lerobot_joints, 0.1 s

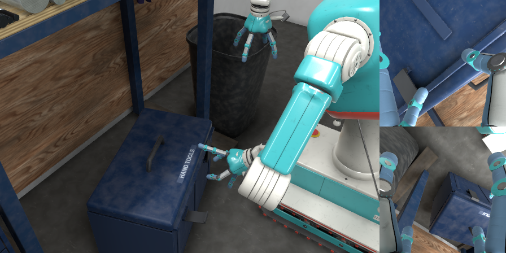R joints 103 26 -67 107 83 -98 11, 418 14 537, 0 0 -100, 0 100 0, 126, tips 0 -73 123, 72 0 123, 0 72 123, -72 0 123. L joints 21 53 -67 115 -42 -79 22, 372 323 263, 78 25 -57, -30 95 0, 64, tips 0 39 123, 93 0 112, 0 -38 123, -96 0 109. Torso joints 38. Camera -49 1055 1188, 43 -61 -66, -82 -57 0
{"right_j1.pos": 103.3, "right_j2.pos": 26.1, "right_j3.pos": -66.5, "right_j4.pos": 106.7, "right_j5.pos": 82.6, "right_j6.pos": -98.3, "right_j7.pos": 11.0, "right_grip.pos": 100, "right_thumb_x.pos": 0.0, "right_thumb_y.pos": -72.5, "right_thumb_z.pos": 123.2, "right_index_x.pos": 72.4, "right_index_y.pos": 0.0, "right_index_z.pos": 123.3, "right_middle_x.pos": 0.0, "right_middle_y.pos": 72.4, "right_middle_z.pos": 123.3, "right_ring_x.pos": -72.4, "right_ring_y.pos": 0.0, "right_ring_z.pos": 123.3, "left_j1.pos": 21.2, "left_j2.pos": 53.0, "left_j3.pos": -66.7, "left_j4.pos": 114.9, "left_j5.pos": -41.8, "left_j6.pos": -78.6, "left_j7.pos": 21.9, "left_grip.pos": 51, "left_thumb_x.pos": 0.0, "left_thumb_y.pos": 38.9, "left_thumb_z.pos": 123.4, "left_index_x.pos": 92.7, "left_index_y.pos": 0.0, "left_index_z.pos": 111.6, "left_middle_x.pos": 0.0, "left_middle_y.pos": -38.3, "left_middle_z.pos": 123.3, "left_ring_x.pos": -95.7, "left_ring_y.pos": 0.0, "left_ring_z.pos": 109.1, "t1.pos": 38.1}

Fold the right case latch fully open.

{"right_j1.pos": 103.2, "right_j2.pos": 26.1, "right_j3.pos": -66.5, "right_j4.pos": 106.6, "right_j5.pos": 82.6, "right_j6.pos": -98.3, "right_j7.pos": 11.0, "right_grip.pos": 100, "right_thumb_x.pos": 0.0, "right_thumb_y.pos": -72.5, "right_thumb_z.pos": 123.2, "right_index_x.pos": 72.3, "right_index_y.pos": 0.0, "right_index_z.pos": 123.3, "right_middle_x.pos": 0.0, "right_middle_y.pos": 72.3, "right_middle_z.pos": 123.3, "right_ring_x.pos": -72.3, "right_ring_y.pos": 0.0, "right_ring_z.pos": 123.3, "left_j1.pos": 24.8, "left_j2.pos": 45.8, "left_j3.pos": -67.0, "left_j4.pos": 112.9, "left_j5.pos": -40.4, "left_j6.pos": -81.9, "left_j7.pos": 16.9, "left_grip.pos": 51, "left_thumb_x.pos": 0.0, "left_thumb_y.pos": 39.0, "left_thumb_z.pos": 123.4, "left_index_x.pos": 96.2, "left_index_y.pos": 0.0, "left_index_z.pos": 108.2, "left_middle_x.pos": 0.0, "left_middle_y.pos": -38.4, "left_middle_z.pos": 123.2, "left_ring_x.pos": -96.5, "left_ring_y.pos": 0.0, "left_ring_z.pos": 108.4, "t1.pos": 37.9}
